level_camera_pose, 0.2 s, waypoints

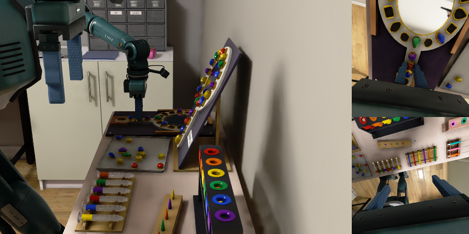R -162 169 590, 0 100 0, 1 0 -100, 110. L -115 456 1231, 0 100 0, 0 0 -100, 19. Base. Camera 1290, 0 35 94, 100 -1 0
R459542398500600500501500400110 L471614558500600500500500400019 B500500500

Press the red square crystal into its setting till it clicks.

R460542398 L471613558500600500501500400019
